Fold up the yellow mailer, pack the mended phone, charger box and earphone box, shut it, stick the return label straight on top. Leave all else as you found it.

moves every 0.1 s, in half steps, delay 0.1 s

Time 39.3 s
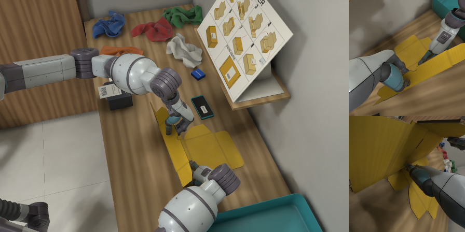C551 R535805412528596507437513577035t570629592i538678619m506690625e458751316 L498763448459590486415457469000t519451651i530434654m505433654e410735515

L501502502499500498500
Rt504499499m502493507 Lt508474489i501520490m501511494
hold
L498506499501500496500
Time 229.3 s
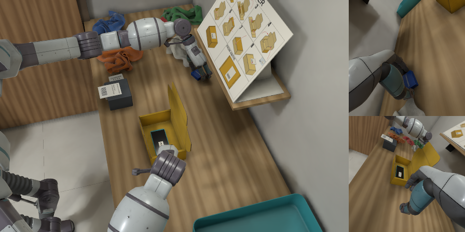C551 R493767408500600500507500600056t522520653i530596655m506597654e436746292 L530801569515598512438500578063t521484653i530401654m506399654e402744553

Lt500496500i500505500m500505500
Lt500496500i500505500m500505500
Lt500496500i500504500m500505500
Lt500501500i500499500m500505500
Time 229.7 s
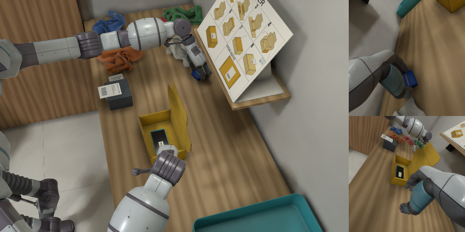C551 R493767408500600500507500600056t522520653i530596655m506597654e436746292 L530801569515598512438500578054t521481653i530407654m506406654e402744553

Lt500499500i500501500m500499500
Lt500495500i500503500m500500499
Lt501490499i500506499m500501499
Lt501489499i500506499m500503499
Li500506499m500503500
Lt501489499i500507499m500504500
hold
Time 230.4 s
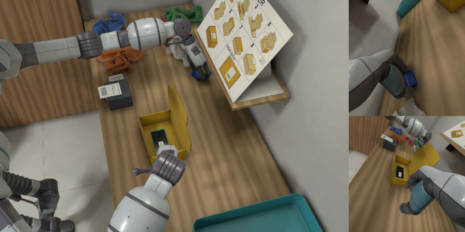C551 R493767408500600500507500600056t522520653i530596655m506597654e436746292 L530801569515598512438500578051t522479653i530408654m506407654e402744553

hold
L500484500
L496464499
R500500500 L476444491
L451434482
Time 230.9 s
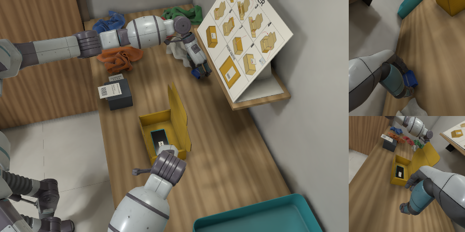C551 R493768408500600500507500600056t522520653i530596655m506597654e436746292 L529796568515598512438500578051t522479653i530408654m506407654e402743554

L429436472e418506556
L418444465500502500500e412504554
L408460458498506501500e407508549
L403470452498508501500e407508544
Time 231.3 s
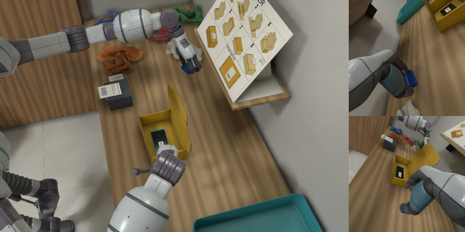C551 R493767409500600500507500600056t522520653i530596655m506597654e436746292 L514783562516598513438499579051t522479653i530408654m506407654e386744565

L400476449498508501500e405504542
L399476447498506501500
L399478445498506501500
L400478443498508501500
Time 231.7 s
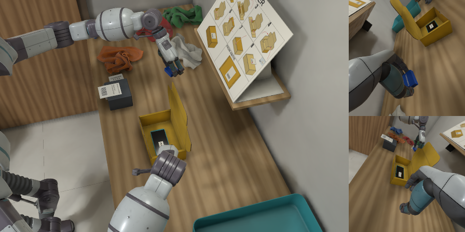C551 R493768409500600500507500600056t522520653i530596655m506597654e436746292 L493778551516598512442499581051t522479653i530408654m506407654e366745574

L409480433498510501500
L420484422498512501500
L437490406498512501500
L452494395499514502500e489500501
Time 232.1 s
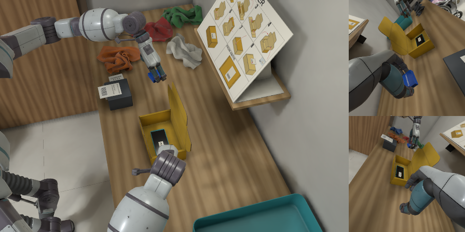C551 R493767409500600500507500600056t522520653i530596655m506597654e436746292 L475774536517598511448500585051t522479653i530408654m506407654e350743579

L469498389499516502500
L480500386498516501500
L489504383498514501500
L497502383498514501500
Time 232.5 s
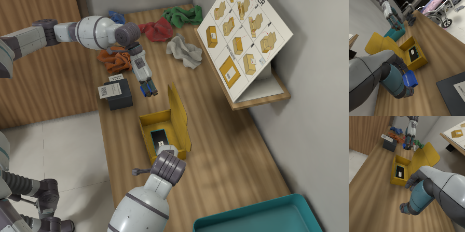C551 R493768408500600500507500600056t522520653i530596655m506597654e436746292 L469774513518598509457500590051t522479653i530408654m506407654e351745577

L511502385499512502500
L521506388499510502500
L533508389498510499500
L541508391498508499500
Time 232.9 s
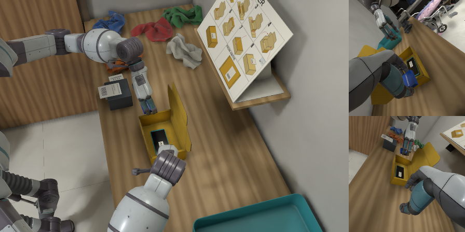C551 R493768409500600500507500600056t522520653i530596655m506597654e436746292 L471775489517598507465499594051t522479653i530408654m506407654e365752570

L544508394498506499500
L545514400500506500500
L540544424
L532574451t500490499
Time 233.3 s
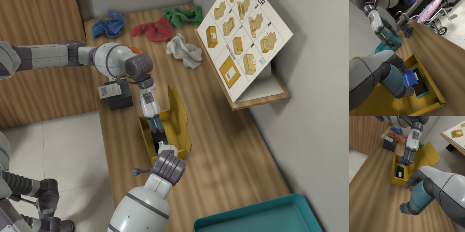C551 R493768408500600500507500600056t522520653i530596655m506597654e436746292 L481777467517598506469499595051t522479653i530408654m506407654e383759557

L518588480499502498500
L505580497
L499560504
L499540502
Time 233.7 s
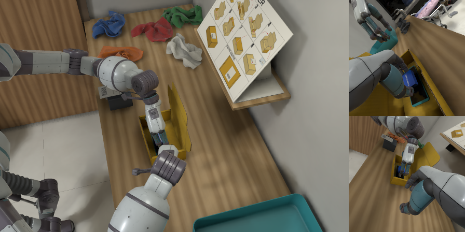C551 R493768409500600500507500600056t522520653i530596655m506597654e436746292 L484794463518598506470500595051t521479653i530408654m506407654e384766551

L500518500
hold
hold
hold
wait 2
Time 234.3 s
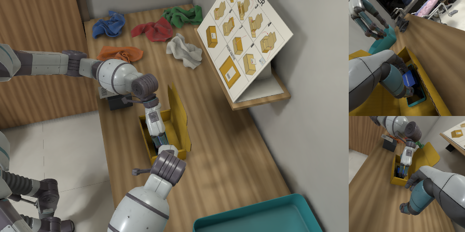C551 R493768409500600500507500600056t522520653i530596655m506597654e436746292 L484798463519598505470500595051t521479653i530408654m506407654e382768550

L499502502e502494507
Le502494507
hold
hold
hold
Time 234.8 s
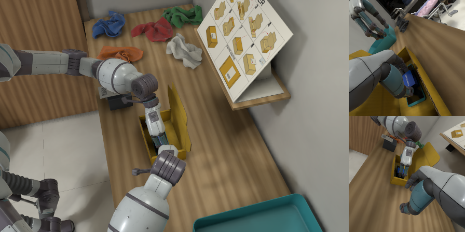C551 R493767408500600500507500600056t522520653i530596655m506597654e437746292 L484798463519598506470500595051t521479653i530408654m506407654e382767551

Lt500492499i500505499
Lt500497500i500502500m500501500
Lt500501500i500499500m500499500
hold
Lt500501500i500499500m500499500
Lt500501500i500499500m500499500
Lt500503500i500497500m500497500
Lt500506500i500493500m500494500
Lt500504500i500494500
Lt500502500i500497500
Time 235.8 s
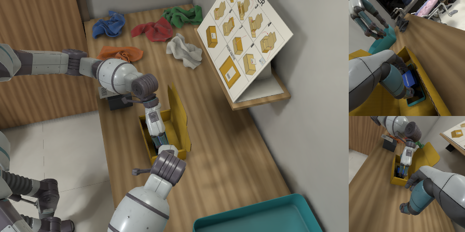C551 R493768409500600500507500600056t522520653i530596655m506597654e437746292 L484798463518598506470500595061t521483653i530403654m506402655e382767551

hold
hold
L500454500i500499500m500499500
L497408503500498500500t501504500i500495500m500495500
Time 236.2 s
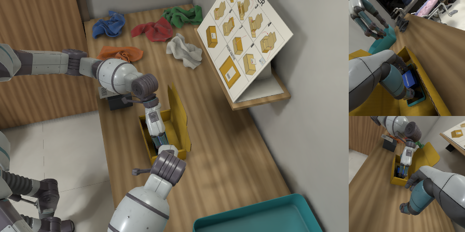C551 R493768409500600500507500600056t522520653i530596655m506597654e437746292 L484797463518598506470500595066t521485653i530399654m506399655e382767551

L481390515500494500500t500508500i500492500m500492500
L463410529499490502500t500510500i500490500m500490500
L454442552500478500500t500510500i500490500m500490500
L451474569500466500500
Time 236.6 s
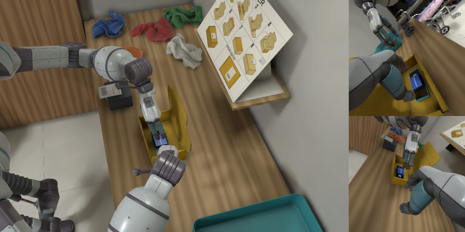C551 R493768408500600500507500600056t522520653i530596655m506597654e436746292 L479777467518598507465500594084t521494653i530390655m505390655e383760556

L451494578499462502500
L455494579499462502500
L456496577500460500500
L456498577502460501500
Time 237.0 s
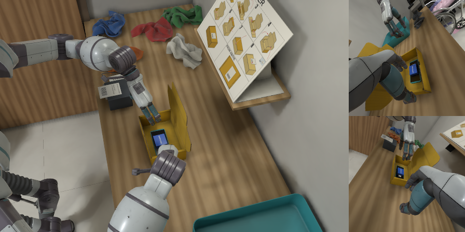C551 R493767409500600500507500600056t522520653i530596655m506597654e436746292 L469775484515598511440500580094t521499653i530385655m505385655e368757567

L455498579502460501500
L455496579500462500500
L456496577500462500500
L456496577502460501500
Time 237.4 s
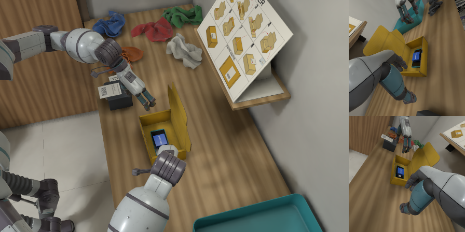C551 R493768409500600500507500600056t522520653i530596655m506597654e436746292 L460774500512598515420501560094t521499653i530385655m505385655e349751575

L456496577502460501500
L456496577500462500500
L456496577500462500500
L455496579502460501500
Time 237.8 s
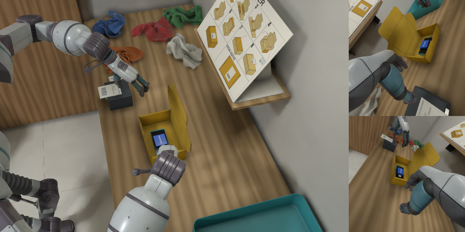C551 R493768408500600500507500600056t522520653i530596655m506597654e436746292 L450773517507598517406501535094t521499653i530385655m505385655e333742581

L457496579501460502500
L458496577499462502500e436416520
L456496577500462500500e439404516
L456494577502460501500e446394516
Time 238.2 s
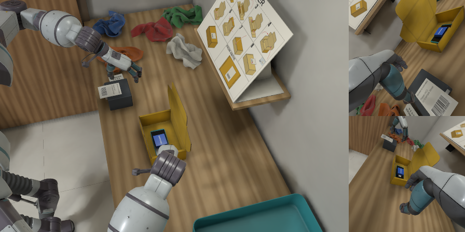C551 R493767409500600500507500600056t522520653i530596655m506597654e436746292 L441772533501598518400500507094t521499653i530385655m505385655e318727585

L456496577502460501500e453390512
L457496579502460501500
L458508577500462500500
L459524574500464500500
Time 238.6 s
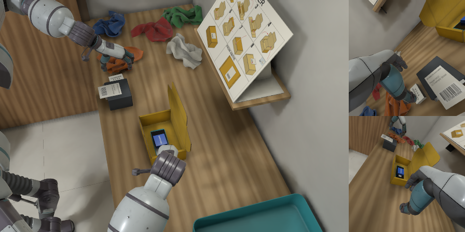C551 R493768409500600500507500600056t522520653i530596655m506597654e436746292 L431771549496598519403500478094t521499653i530385655m505385655e308703588

L471560550500476500500
L487586525500488500500
L496568507
L499528502
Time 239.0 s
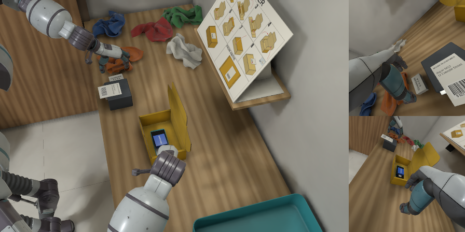C551 R493768408500600500507500600056t522520653i530596655m506597654e436746292 L426784558493598517407500463094t521499653i530385655m505385655e305693588

L501500498502500501500
hold
hold
L501532498
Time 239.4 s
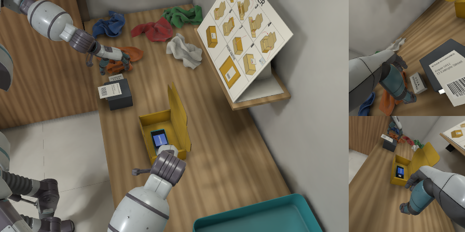C551 R493767408500600500507500600056t522520653i530596655m506597654e437746292 L426785558493598518407500463094t521499653i530385655m505385655e306697588

L502560494500502500500
L500564494
L499546498
L499534498
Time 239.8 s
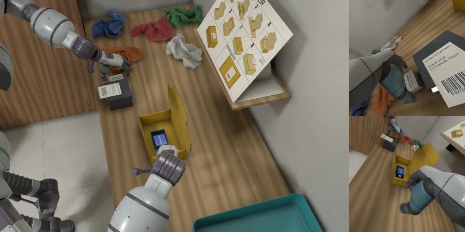C551 R493768409500600500507500600056t522520653i530596655m506597654e436746292 L426796558493598518407500464094t521499653i530385655m505385655e306705587

L499528498
L500518500
hold
hold
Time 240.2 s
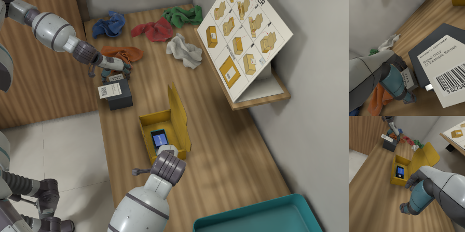C551 R493768408500600500507500600056t522520653i530596655m506597654e437746292 L426800557493598518407500464094t521499653i530385655m505385655e306709587

hold
Lt500497500i500504500m500503500
Lt500495500i500505500m500505500
Li500505500
Lt500496500i500505500m500505500
Lt500496500i500505500m500505500
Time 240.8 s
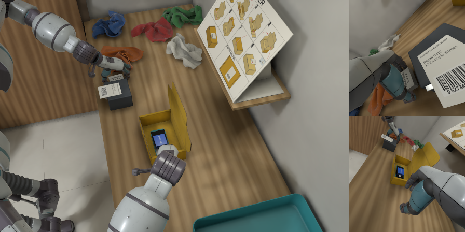C551 R493768408500600500507500600056t522520653i530596655m506597654e437746292 L426800557493598518407500464085t521495653i530390655m505389655e306709587

Lt500496500i500505500m500505500
Lt500496500i500505500m500505500
Lt500496500i500505500m500505500
Lt500496500i500505500m500505500
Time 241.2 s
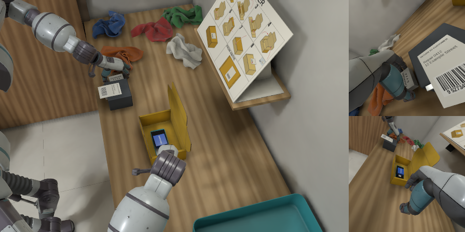C551 R493768408500600500507500600056t522520653i530596655m506597654e437746292 L426800557493598518407500464075t521491653i530396655m506395655e306709587

Lt500496500i500505500m500505500
Lt500496500i500505500m500505500
Lt500499500i500501500m500501500
Lt500495500i500502500
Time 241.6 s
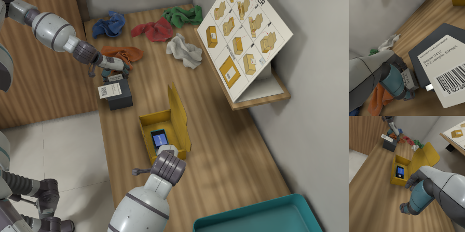C551 R493768409500600500507500600056t522520653i530596655m506597654e437746292 L426800557493598518407500464067t521488653i530401655m506400655e306709587

Lt500490499i500504499m500502499
Lt500489499i500506499
Lm500503499
Lt501489500i500508500m500506500
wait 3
L500484500
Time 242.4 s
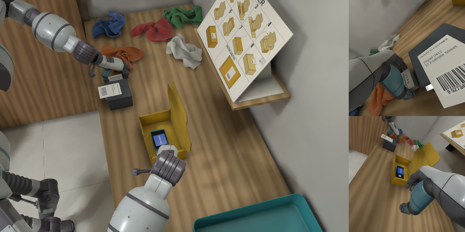C551 R493768408500600500507500600056t522520653i530596655m506597654e437746292 L426800557493598518407500464065t522487653i530402655m505401655e306709587

L500464500
L502436501
L504416499
L510404494500504500500
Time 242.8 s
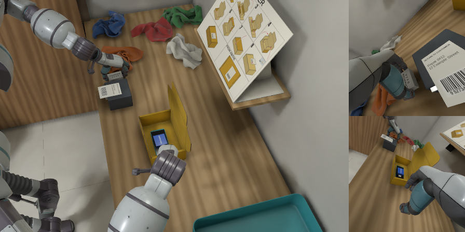C551 R493768409500600500507500600056t522520653i530596655m506597654e437746292 L426794557493598518407500464065t522487653i530402655m505401655e306704588

L515410483500512500500
L525434463500524500500
L534460447500532500500
L540484439498538501500
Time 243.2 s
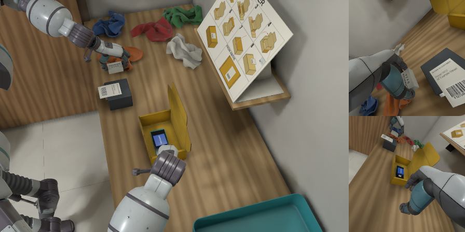C551 R493767408500600500507500600056t522520653i530596655m506597654e437746292 L429776554495598519404500472065t522487653i530402655m505401655e306696588

L541494437499540502500
L541496437500540500500
L539496434501540498500
L539496434498540499500
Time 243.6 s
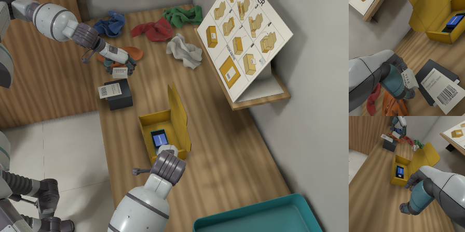C551 R493768409500600500507500600056t522520653i530596655m506597654e437746292 L438773541499598520400499500065t522487653i530402655m505401655e311716587

L539498436498540499500e551564487
L541498437500538500500e555560488
L539498434500538500500
L540500430498540499500
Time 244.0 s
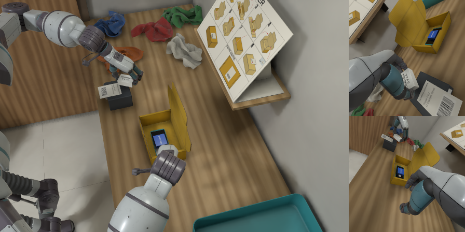C551 R493767409500600500507500600056t522520653i530596655m506597654e436746292 L446772527505598519404500529065t522487653i530402655m505401655e322731585

L543500429498540499500
L543502429500540500500
L543502429500538500500
L544502425498538499500
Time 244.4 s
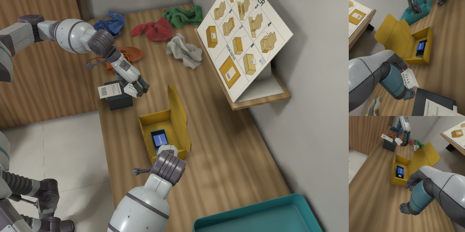C551 R493768409500600500507500600056t522520653i530596655m506597654e436746292 L455773512510598517417500555065t522487653i530402655m505401655e337743580

L544502423498540499500
L545504419500540500500t499488499
L547504415500538500500
L551506408500538500500
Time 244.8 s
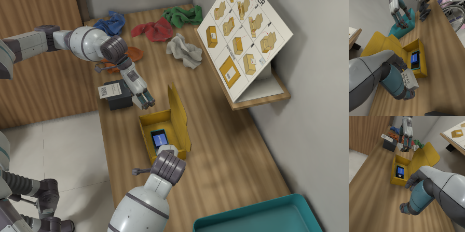C551 R493768409500600500507500600056t522520653i530596655m506597654e437746292 L465773496515598513436500577065t522487653i530402655m505401655e355751573

L552506402498536499500
L553508401498532499500
L552512404500528500500
L545532421500524500500
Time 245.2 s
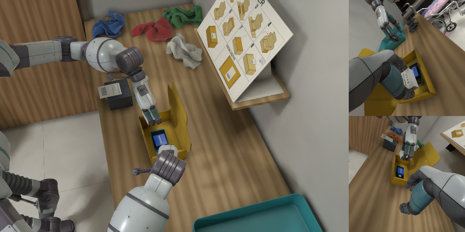C551 R493768409500600500507500600056t522520653i530596655m506597654e437746292 L476775476517598508458500591065t521487653i530402655m505401655e376758562

L538552444500518500500
L526568474
L516568494
L505558504
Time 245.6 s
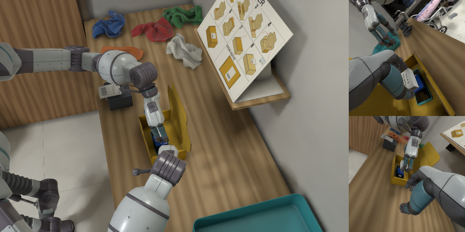C551 R493768408500600500507500600056t522520653i530596655m506597654e436746292 L484784463518598506470499595065t521487653i530402655m505401655e386763552

L501536502
L499518502t501488499m501504498
hold
hold
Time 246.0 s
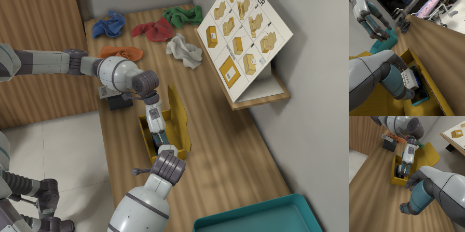C551 R493767409500600500507500600056t522520653i530596655m506597654e436746292 L485793463518598506470500595065t521487653i530402655m506401655e384766551

hold
Lt501493500i500504500m500503500
Lt500499500i500501500m500501500
Lt500501500i500499500m500499500
hold
Lt500501500i500499500m500499500
Li500499500m500499500
Lt500504500i500496500m500496500
Lt500506500i500491500m500493500
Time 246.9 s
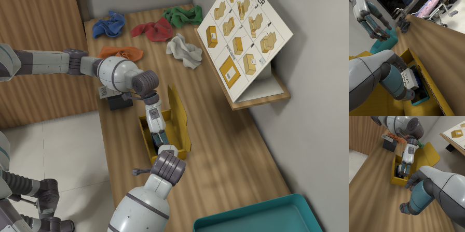C551 R493768409500600500507500600056t522520653i530596655m506597654e436746292 L485793463518598506470500595070t521489653i530399655m506399654e384766551

Lt500504500i500493500
Lt500501500
hold
hold
L498456499
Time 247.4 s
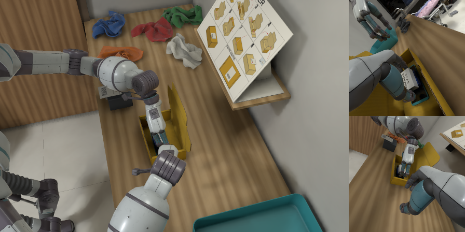C551 R493768409500600500507500600056t522520653i530596655m506597654e436746292 L485793463518598506470500595081t521493653i530392655m506392654e384766551

L493414504
L476402520499498502500
L458422538499496504500
L455440564496494507500
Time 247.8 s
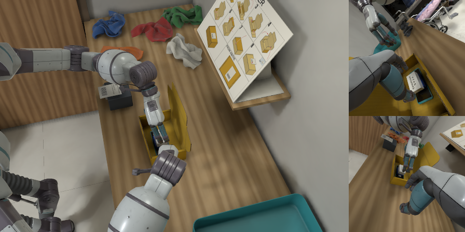C551 R493768408500600500507500600056t522520653i530596655m506597654e436746292 L483780465518598506469500595081t521493653i530392655m506392654e386761554

L457456586495490511500
L462466597494488513500
L465468596494488513500
L463468596494490513500e440458550
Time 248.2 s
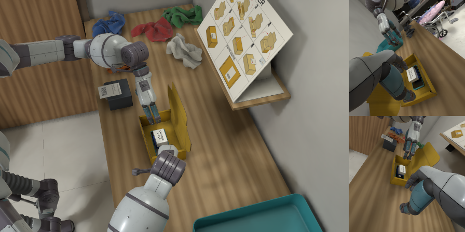C551 R493768409500600500507500600056t522520653i530596655m506597654e436746292 L473769481512599504463501593081t521493653i530392655m506392654e376755564

L463466596497490512500
L463466596497488512500
L465470588497488512500
L478480556498494508500
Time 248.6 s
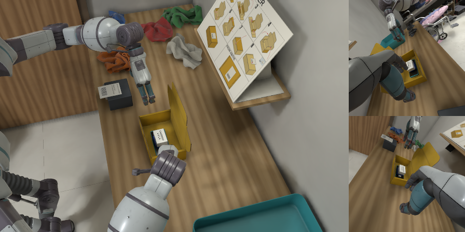C551 R493768408500600500507500600056t522520653i530596655m506597654e436746292 L465762501504600501456501590081t521493653i530392655m506392654e363746574

L492494521499498504500
L502502501
hold
hold
